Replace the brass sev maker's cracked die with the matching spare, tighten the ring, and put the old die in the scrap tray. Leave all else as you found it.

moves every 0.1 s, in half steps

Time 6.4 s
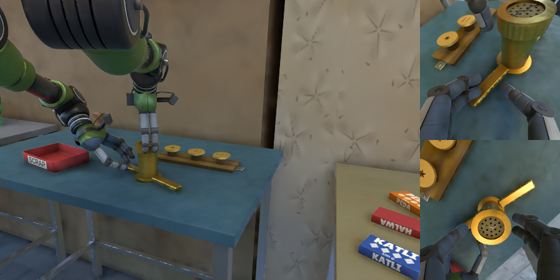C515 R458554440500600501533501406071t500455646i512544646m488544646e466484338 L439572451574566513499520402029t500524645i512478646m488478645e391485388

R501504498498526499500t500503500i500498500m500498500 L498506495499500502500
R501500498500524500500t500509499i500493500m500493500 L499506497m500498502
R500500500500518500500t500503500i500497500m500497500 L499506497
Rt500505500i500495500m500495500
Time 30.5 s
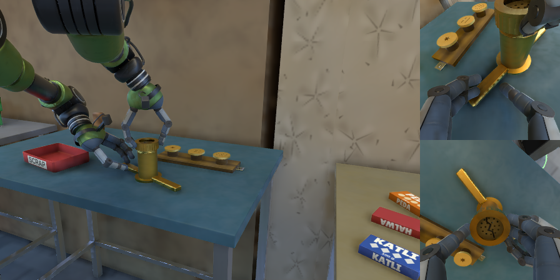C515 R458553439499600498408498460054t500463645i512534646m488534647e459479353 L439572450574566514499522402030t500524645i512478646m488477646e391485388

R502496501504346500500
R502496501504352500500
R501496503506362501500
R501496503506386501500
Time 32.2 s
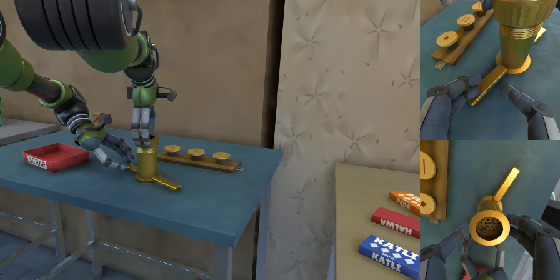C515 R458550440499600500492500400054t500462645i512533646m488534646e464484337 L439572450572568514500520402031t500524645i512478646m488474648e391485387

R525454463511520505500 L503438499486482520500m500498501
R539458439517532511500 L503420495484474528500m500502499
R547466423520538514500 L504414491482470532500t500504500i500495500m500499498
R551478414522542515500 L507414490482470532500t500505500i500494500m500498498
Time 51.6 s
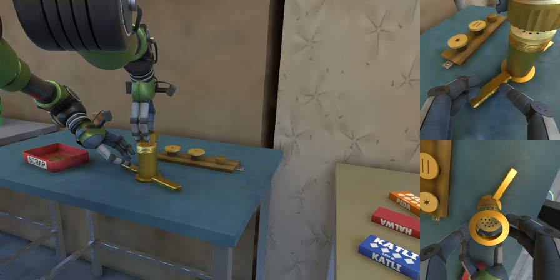C515 R458547439500600500493500400054t500462646i512533646m488533646e464484336 L440570451575563521512518402029t500524646i512477646m488478647e391485385

L499526497
L499516497
hold
Lm500499501
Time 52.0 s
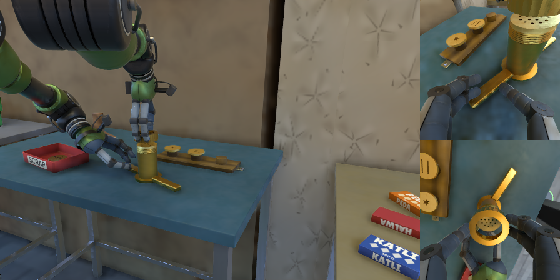C515 R458547439500600500493500400054t500462646i512533646m488533646e464484336 L440572451576561522512520403029t500524646i512477646m488478646e391485386

Lm500499501
L499512497
hold
hold
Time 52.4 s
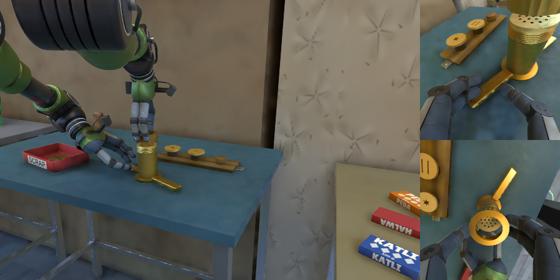C515 R458547439500600500493500400054t500462646i512533646m488533646e464484336 L440572451576561522512521403029t500524646i512477646m488477646e391485386

hold
R499498502 Lm500498502
hold
hold
Lm500499503
R499498502
Lm500498503
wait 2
R502510501 L499514497495500502500
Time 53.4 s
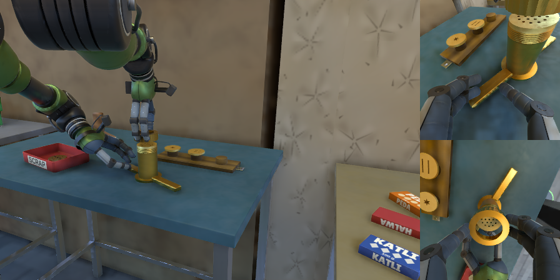C515 R458547439500600500493500400054t500462646i512533646m488533646e464484336 L440572451576561522512521403029t500524646i512477646m488477647e391485386

R502520501
R502524501
R500522500
R499514502
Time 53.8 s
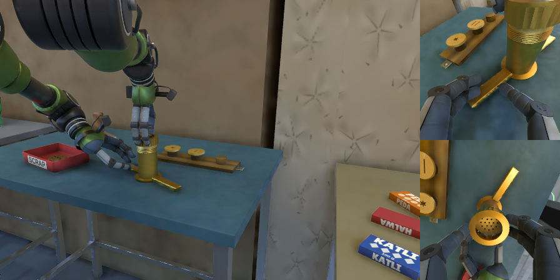C515 R458550439500600500493500400054t500462646i512533646m488533646e464484337 L440572451576561522511521403029t500524646i512477646m488477647e391485386

hold
hold
Lm500497501
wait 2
R500506500 L500512500
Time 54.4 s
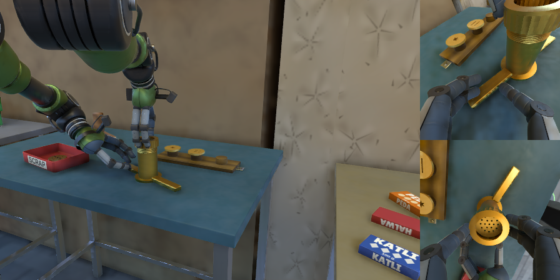C515 R458551439500600500493500400054t500462646i512533646m488533646e464484337 L440572451576561522511521403029t500524646i512477646m488477646e391485386

R500512500498508499500 Lm500498502
R500514500498540499500
R499508502498576499500
R497504501500610500500
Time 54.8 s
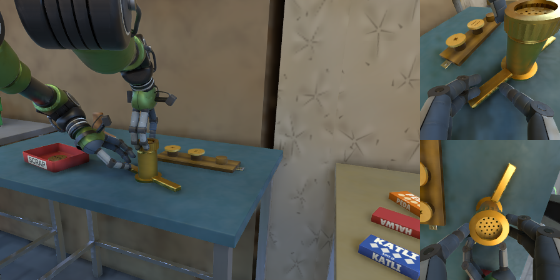C515 R458553439500600499477499403054t500462646i512533646m488533646e464484338 L440572451576561522511521403029t500524646i512477646m488477646e391485386

R499500502500634500500
R498500504501648498500
R498500504501654498500
R500500504499656497500
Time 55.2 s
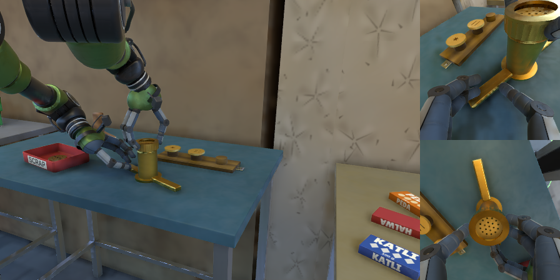C515 R457553439499600500417499444054t500462645i512533646m488533646e460481347 L440572451576561522511521403029t500524646i512477646m488477646e391485386

R500500504499656497500
R502500505498656499500 Lm500497503
R502500505498656499500
R505500504498656499500
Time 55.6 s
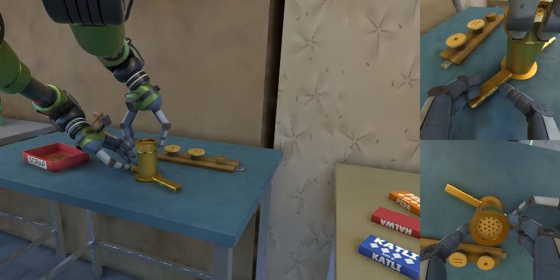C515 R457553440500600501403500524054t500462645i512533646m488533646e457474363 L440572451576561522511521403029t500524646i512477646m488477647e391485386

R505500504498656499500 Lm500497502
R505500503497656501500
R505500503499656502500
R506500501499656502500
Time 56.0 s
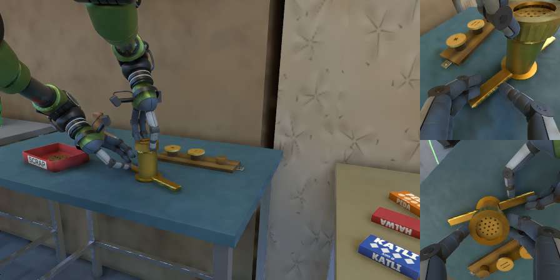C515 R457553440501600501452500588054t500462645i512533646m488533646e459465376 L440572451576561522511521403029t500524646i512477646m488477647e391485386

R506500501499656502500
R506500501499656502500
R505500498499656502500
R505500498501658503500 Lm500496501
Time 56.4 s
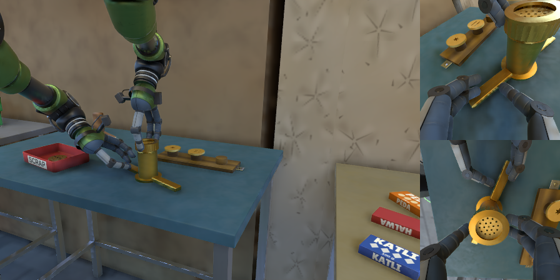C515 R458553440502600500533499594054t500462645i512533646m488533646e465465377 L440572451576561522511521403029t500524646i512477646m488478647e391485386

R505500498501658503500
R504500497501658503500
R504498495501658503500
R503498495501658503500t500521496i500485497 Lm500496502
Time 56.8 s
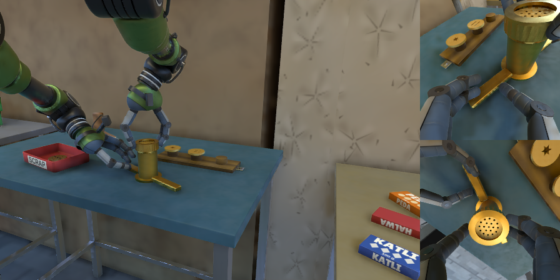C515 R458554440502600499592499539054t500461645i512532646m488533646e469473365 L440572451576561522511521403029t500524646i512477646m488477646e391485386

R502500496504658502500
R500498496504658502500
R500498496504658500500t500521496i500486497m500486497
R499500497504638502500t500510499i500493499m500493499
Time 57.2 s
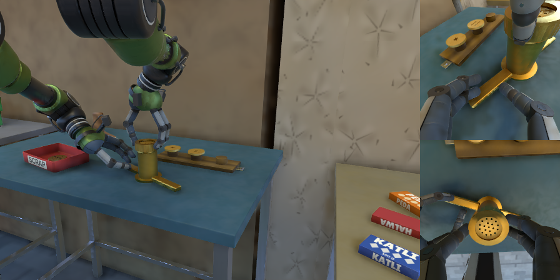C515 R458554440501600498590498457054t500461645i512532646m488532646e468481349 L440572451576561522511521403029t500524646i512477646m488477646e391485386

R499500497504606502500t500499500i500501500m500501500 Lm500496503
R498500499504540502500t500499500i500502500m500502500
R500500500502464501500t500498500i500503500m500503500 Lm500496503
R499500502503402499500t500497500i500504500m500504500
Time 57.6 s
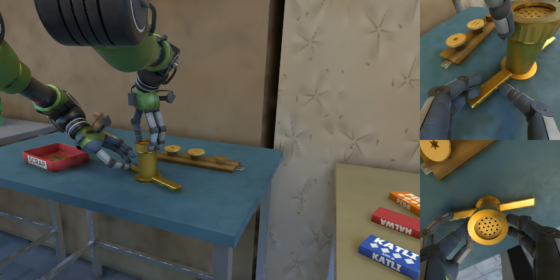C515 R458554439500600499570499429059t500458645i512534646m488534646e467483342 L440572451576561522511521403029t500524646i512477646m488477647e391485386

R500500504502366501500t500494500i500509500m500509500 Lm500496502
R499500506501352503500t500494500m500509500
R499498506501348503500t500496500i500507501
R497498505499346502500t500501500
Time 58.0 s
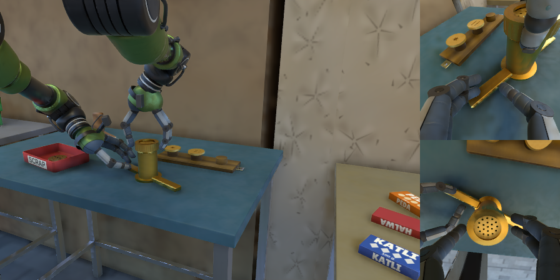C515 R459554439501600500600499495073t500452645i512542646m488543646e469478355 L440572451576561522511521403029t500524646i512477646m488477647e391485386

R496498503499344502500
R496498500496344503500
R496496500496346503500
R496496498496346503500t500501500
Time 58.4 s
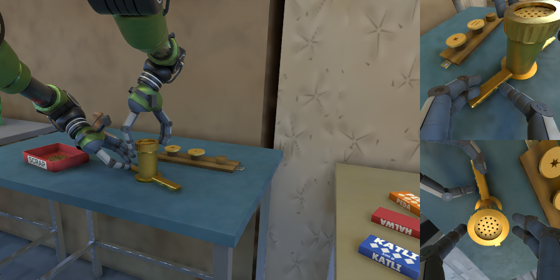C515 R458554440501600501570499571073t500454645i512544647m488544646e468470371 L440572451576561522511521403029t500524646i512477646m488477647e391485386

R496498498497346501500
R497498496497344501500
R497498496497344501500
R498498499498344499500
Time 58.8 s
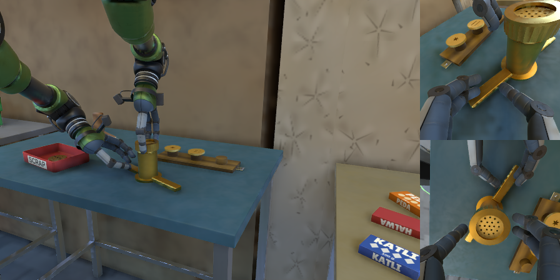C515 R458554440499600501494499600072t500455645i512544647m488544646e462464378 L440572451576561522511521403029t500524646i512477646m488477646e391485386

R501500498498346499500
R501500498499346497500
R501498498499346497500
R501498498499344497500
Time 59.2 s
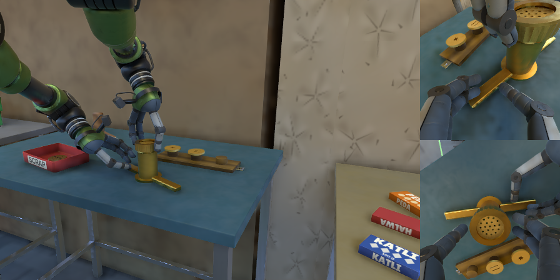C515 R458554440499600501422499563072t500455645i512544647m488544646e458469370 L440572451576561522511521403029t500524646i512477646m488477646e391485386

R503498499499344497500
R503498499499344497500
R503500499501344498500
R501500498501344498500
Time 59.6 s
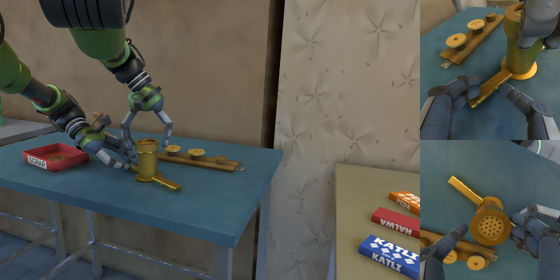C515 R458554440499600499401498484072t500455645i512544647m488544646e458478356 L440572451576561522511521403029t500524646i512477646m488477647e391485386

R500500500501346498500
R500498500503350499500
R501498503503356499500
R503498504504370500500t500507500i500494500m500493500
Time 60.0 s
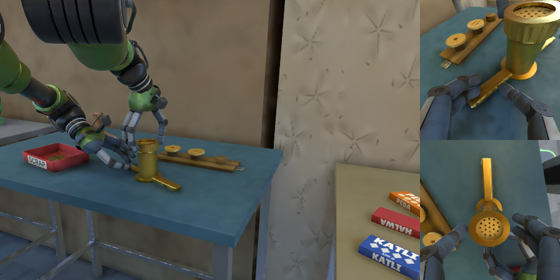C515 R458554439499600498445498417072t500455645i512544647m488544646e462483343 L440572451576561522511521403029t500524646i512477646m488477647e391485386

R503498504504396500500t500501500i500499500m500499500
R503498504504426500500t500507499i500494499m500494500
R503500504504456500500t500505500i500495500m500495500
R501500503
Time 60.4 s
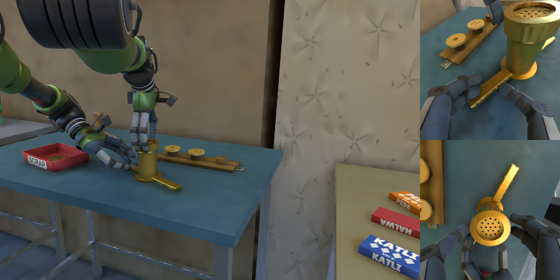C515 R458554440500600500489500401061t500461645i512539646m488539646e464484338 L440572451576561522511521403029t500524646i512477646m488477647e391485386

R499502502500492500500t500505500i500495500m500495500
Rt500501500i500499500m500499500
Rt500508499i500494499m500494500
Rt500516497i500488498m500488498
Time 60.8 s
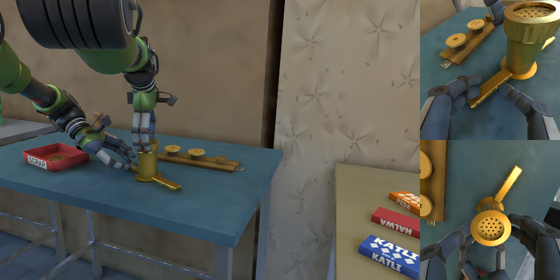C515 R458554440500600500493500400056t500463645i512536646m488537646e464484338 L440572451576561522511521403029t500524646i512477646m488477647e391485386

R500500500t500521495i500484497m500484497
R500500500500502500500
R501500498500532500500t500520495i500484497m500483497
R501500498500570500500
R501500498500606500500
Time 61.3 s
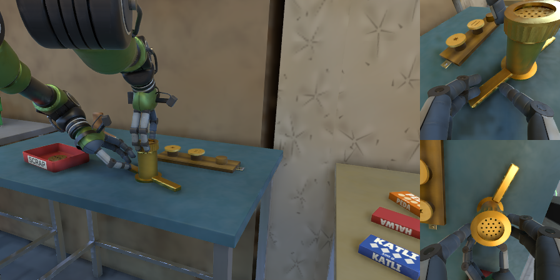C515 R458554440500600499480499402054t500464645i512535646m488536646e464484339 L440572451576561522511521403029t500524646i512477646m488477647e391485386

R500500500500630500500 Lm500496502
R502500501501644498500
R502500501499652497500
R502500501500656496500
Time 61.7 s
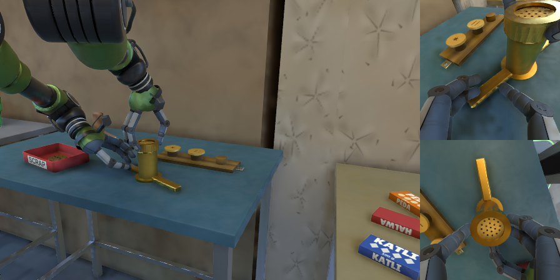C515 R458554440498600499420498440054t500464645i512535646m488536646e461481346 L440572451576561522511521403029t500524646i512477646m488477647e391485386

R502500501500658496500
R502500501500656496500
R502500501499656497500
R502500501498656499500
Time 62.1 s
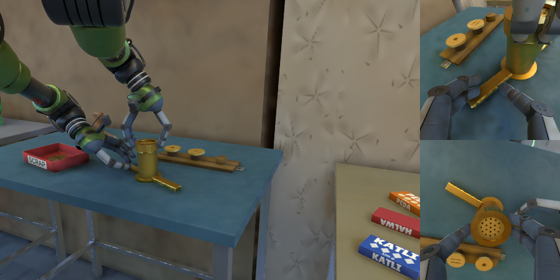C515 R458554439499600501402499520054t500464645i512535646m488536646e457475361 L440572451576561522511521403029t500524646i512477646m488477647e391485386

R502500501498656499500
R502500501496656498500 Lm500497502
R502500501496654498500
R502500501497654501500
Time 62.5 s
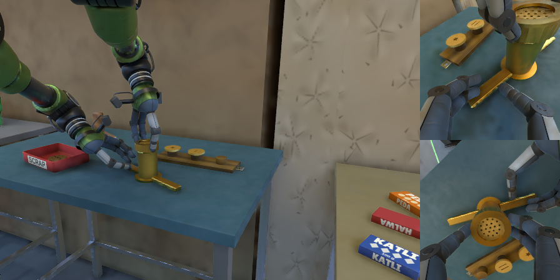C515 R458554439500600501449499586054t500464645i512535646m488536646e459466375 L440572451576561522511521403029t500524646i512477646m488477647e391485386

R502500501497656501500
R503500499497656501500
R503500499497658501500
R503500499499656502500
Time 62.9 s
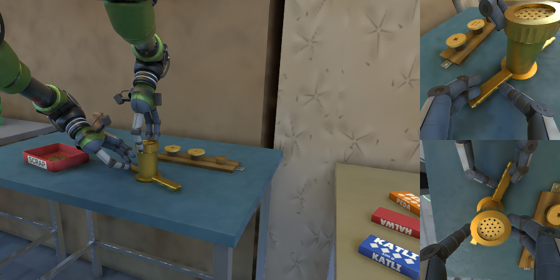C515 R457554440501600500529499596054t500464645i512535646m488536646e464465377 L440572451576561522511521403029t500524646i512477646m488477646e391485386

R503500499499658502500
R503500499501658503500
R503500499501658503500
R503500499501658503500 Lm500496502
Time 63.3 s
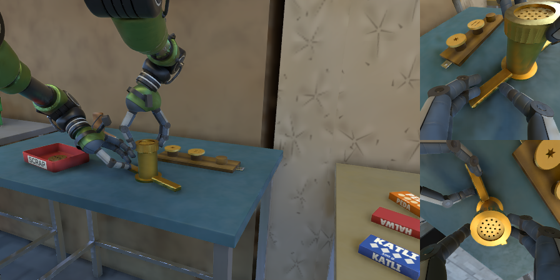C515 R457554440502600500591499542054t500464645i512535646m488536646e469473365 L440572451576561522511521403029t500524646i512477646m488477646e391485386

R503500499501658503500
R503500499501658503500
R503500499504658502500
R501500498504654502500 Lm500495502
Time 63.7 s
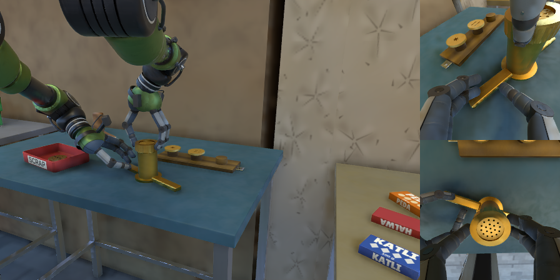C515 R458554440501600498592498461054t500463645i512535646m488535646e468480350 L440572451576561522511521403029t500524646i512477646m488477646e391485386

R501500498504648500500
R500500500504636500500t500515497i500490498m500489498
R500500500504610500500t500505500i500497500m500497500
R500500500504572500500t500499500i500501500m500501500
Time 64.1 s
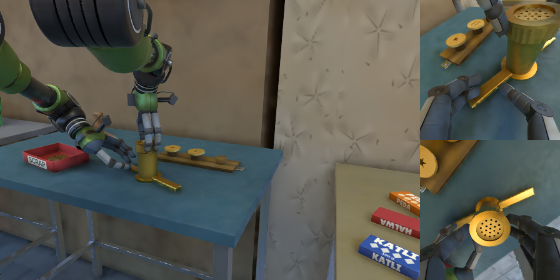C515 R458554440500600498541498409055t500462644i512534646m488535646e466483340 L440572451576561522511521403029t500524646i512477646m488477646e391485386

R500500500504506500500t500498500i500503500m500503500
R499500502503446499500t500498500i500504500m500504500
R499500502503398499500t500497500i500506500m500505500
R498500504502368501500t500494500i500507500m500507500
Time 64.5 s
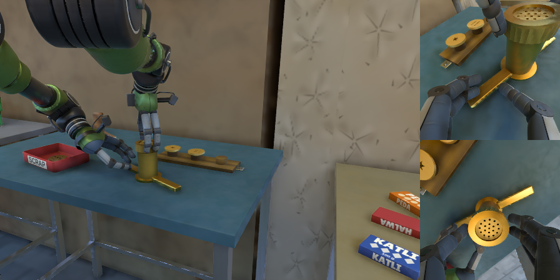C515 R458555439501600499551498414063t500458645i512538646m488539647e466483340 L440572451576561522511521403030t500524646i512477646m488476646e391485386

R498498504501354503500t500494501i500506500
R497498505503346504500t500496501
R497496505503344504500t500500501 Lm500497503
R496498503500344504500
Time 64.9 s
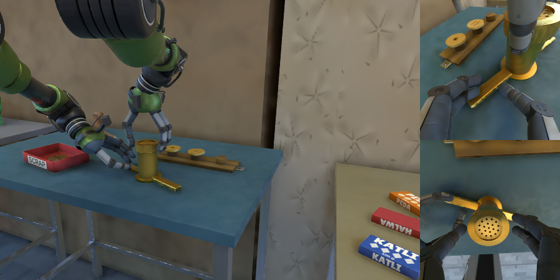C515 R458555439502600500597498477073t500453646i512544646m488544646e469480352 L440572451576561522511521403029t500524646i512477646m488476646e391485386

R497496501498346504500
R500498500498346504500
R500498500499346502500
R498498499497344501500 Lm500496502
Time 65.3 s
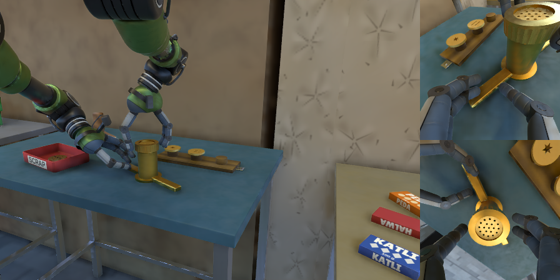C515 R458555440501600501583499556072t500454646i512544646m488544646e469472368 L440572451576561522511521403029t500524646i512477646m488477647e391485386

R498496499497344501500
R498496499497344501500
R499498497497346501500
R499498497497346501500
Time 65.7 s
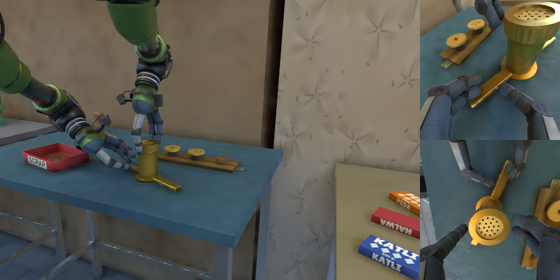C515 R458555440500600501513499599072t500454646i512544646m488544646e464465378 L440572451576561522511521403029t500524646i512477646m488477647e391485386

R498498499498346499500
R501498498498344499500 Lm500496501
R501500498499344497500
R501498498499344497500
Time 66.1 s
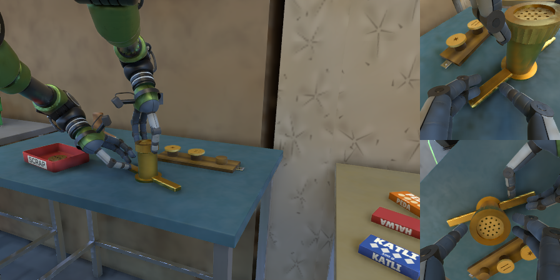C515 R458555440499600501435498576072t500454646i512544646m488544646e458468373 L440572451576561522511521403029t500524646i512477646m488477646e391485386

R501498498499344497500 Lm500496502
R503498499499344497500
R503500499499344497500
R503500499501346498500
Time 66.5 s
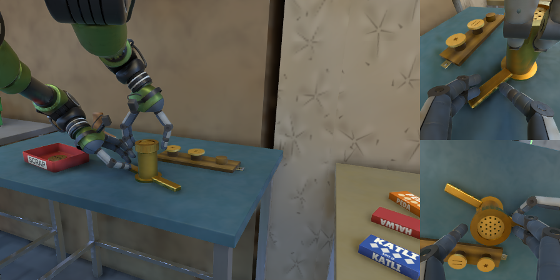C515 R458555440498600499400498503072t500454646i512544646m488544646e458476359 L440572451576561522511521403029t500524646i512477646m488477646e391485386

R501500498501346498500
R500498500503346499500
R500498500503350499500
R501498503504356500500
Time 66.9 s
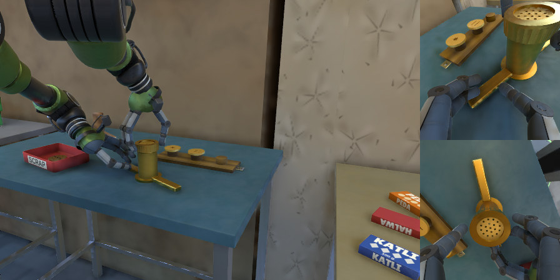C515 R458555440499600498431498428072t500454646i512544646m488544646e461482345 L440572451576561522511521403029t500524646i512477646m488477646e391485386

R501498503504372500500t500507500i500492500m500492500
R503498504504398500500t500511500i500489500m500489500
R503498504504430500500t500503500i500499500m500499500
R503500504503460499500t500505499i500496500m500497500 Lm500497503
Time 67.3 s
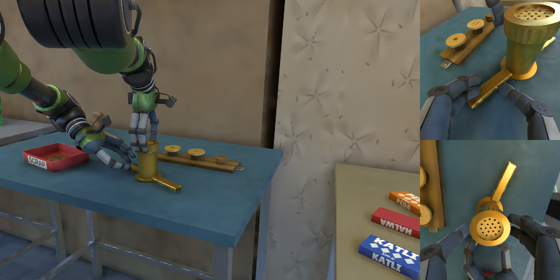C515 R458554440500600499484499401059t500461646i512537647m488537647e464484339 L440572451576561522511521403029t500524646i512477646m488476646e391485386

Rt500510498i500493499m500493499
Rt500520495i500484497m500484497
Rt500519495i500484497m500484497
Rt500520495i500484497m500483497
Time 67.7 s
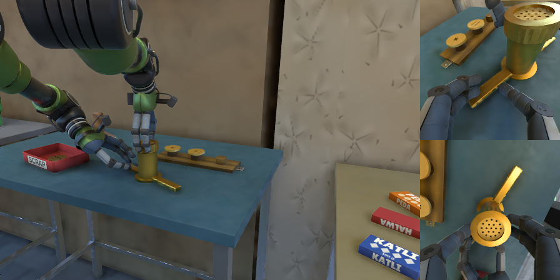C515 R458554440500600500492500400054t500464645i512535646m488536646e464484338 L440572451576561522511521403029t500524646i512477646m488477647e391485386

hold
R500500500500516500500 Lm500496502
R500500500500554500500
R500500500500590500500
R500500500500622500500
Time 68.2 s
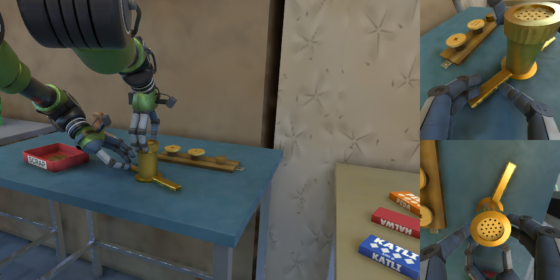C515 R458554440500600499472499404054t500464645i512535646m488535646e464484339 L440572451576561522511521403029t500524646i512477646m488477647e391485386

R500500500501640498500
R500500500502650496500
R502500501502654496500 Lm500496501
R502500501500656496500
